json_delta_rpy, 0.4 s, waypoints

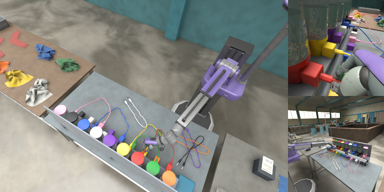R 909 -231 153, 53 1 -85, 3 -100 0, 0, tips 12 44 121, 16 60 122, 6 35 74, -8 29 64, -17 31 57. Base. Camera 1213 -127 1309, -50 -26 -83, -54 84 6

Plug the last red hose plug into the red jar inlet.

{"arm": {"position": {"x": 4.5, "y": 2.0, "z": 0.8}, "rotation": {"roll": 0.0, "pitch": 0.0, "yaw": 0.3}, "thumb": {"thumb_x": 6.8, "thumb_y": 26.1, "thumb_z": -15.1}, "index": {"index_x": 5.4, "index_y": -28.9, "index_z": -12.4}, "middle": {"middle_x": 0.0, "middle_y": -1.0, "middle_z": -2.9}, "ring": {"ring_x": 0.0, "ring_y": 0.0, "ring_z": -2.0}, "little": {"little_x": 0.5, "little_y": 0.0, "little_z": 0.4}}, "base": {"forward": 0.2, "left": 0.1, "turn_left": 0.0}}
